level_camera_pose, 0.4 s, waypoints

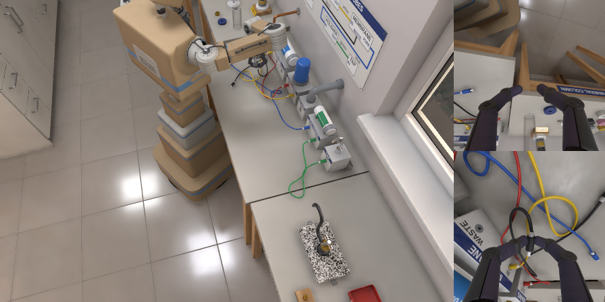R 100 1242 1308, 16 97 20, -98 13 15, 7, tips 0 -10 144, 0 14 145. L -280 1203 1581, 26 95 19, -48 -4 88, 24, tips 0 21 146, 0 -19 146. Base. Camera 1328, -5 85 52, 100 6 0
R525810577516597520402513515007t500500500i500500500 L430801645526595519452496588024t500500500i500500500 B500500500

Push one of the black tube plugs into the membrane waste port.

R533813572512599511424502565000t500531479i500453465 L430801645526595518453496588024 B500501500
